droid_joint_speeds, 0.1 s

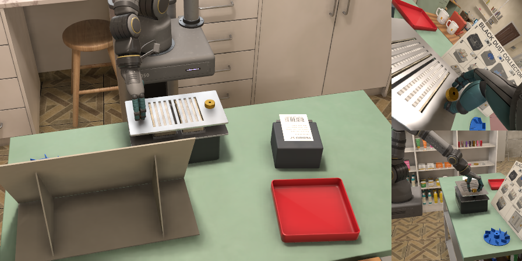R joints 41 8 24 124 23 15 -36, 470 -94 921, -1 0 -100, 100 -5 -1, 36, tips 12 15 105, 20 63 105, 5 64 105. Torso joints 511. Base. Camera 1562 -178 1748, -75 16 -64, 21 98 0

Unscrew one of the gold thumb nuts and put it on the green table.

[-1.35, -0.02, -1.12, 0.05, -2.47, 0.05, 3.33, 0.56, 0.000, 0.000, 0.000, 0.000, 0.000, 0.000, 0.000, 0.000, 0.000, 0.000, 0.000, 0.000, 0.00]
